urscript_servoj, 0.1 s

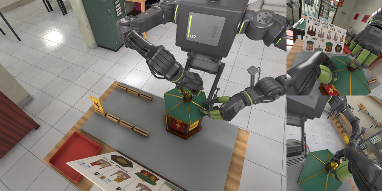R joints 97 10 -87 69 132 -83 -71, 442 59 227, -2 2 -100, -64 77 3, 19, tips 15 30 124, 24 64 124, 6 65 124, -10 41 60, -21 40 54. L joints 61 74 -71 125 75 -22 73, 443 134 186, -1 -85 -52, -100 1 1, 8, tips 15 -30 124, 15 -63 125, 6 -44 74, -10 -40 66, -22 -39 60. Torso joints 407. Base. Camera 876 152 732, -53 -37 -76, -50 86 -8
servoj([1.6958, 0.1791, -1.5202, 1.1963, 2.2958, -1.4545, -1.2375]) # right
rq_move(204) # right
set_thumb([0.015, 0.030, 0.124]) # right
set_index([0.024, 0.064, 0.124]) # right
set_middle([0.006, 0.065, 0.124]) # right
set_ring([-0.010, 0.041, 0.060]) # right
set_little([-0.021, 0.040, 0.054]) # right
servoj([1.0577, 1.2883, -1.2420, 2.1824, 1.3176, -0.3830, 1.2715]) # left
rq_move(233) # left
set_thumb([0.015, -0.030, 0.124]) # left
set_index([0.015, -0.063, 0.125]) # left
set_middle([0.006, -0.044, 0.074]) # left
set_ring([-0.010, -0.040, 0.066]) # left
set_little([-0.022, -0.039, 0.060]) # left
set_torso([0.407])
set_base([0.000, 0.000, 0.0000])

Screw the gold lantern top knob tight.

servoj([1.7657, 0.3368, -1.6092, 1.4865, 2.1913, -1.0800, -0.7439]) # right
rq_move(243) # right
set_thumb([0.017, 0.054, 0.115]) # right
set_index([0.022, 0.054, 0.121]) # right
set_middle([0.005, 0.052, 0.119]) # right
set_ring([-0.010, 0.042, 0.057]) # right
set_little([-0.021, 0.040, 0.053]) # right
servoj([1.0561, 1.2884, -1.2431, 2.1810, 1.3164, -0.3796, 1.2706]) # left
rq_move(231) # left
set_thumb([0.014, -0.030, 0.124]) # left
set_index([0.014, -0.063, 0.125]) # left
set_ring([-0.010, -0.040, 0.065]) # left
set_little([-0.021, -0.039, 0.059]) # left
set_base([0.000, 0.000, -0.0002])
